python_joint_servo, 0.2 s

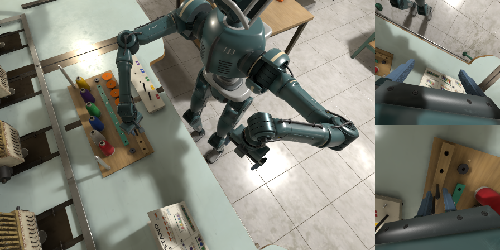R joints 84 20 -107 71 -90 70 -53, 534 -109 84, 0 0 -100, 97 26 0, 26. L joints 124 75 -98 112 108 -109 40, 362 359 386, 0 0 -100, 0 100 0, 110. Torso joints 479. Base. Camera 673 399 1068, -33 -32 -89, -74 68 3
right.servo_j([1.460, 0.352, -1.871, 1.246, -1.563, 1.220, -0.923])
right.gripper.move(0.026)
left.servo_j([2.162, 1.309, -1.708, 1.956, 1.886, -1.911, 0.692])
left.gripper.move(0.110)
torso.move(0.479)
base.move(0.000, 0.000, 0.000)

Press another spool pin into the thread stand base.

right.servo_j([1.455, 0.351, -1.872, 1.242, -1.567, 1.215, -0.923])
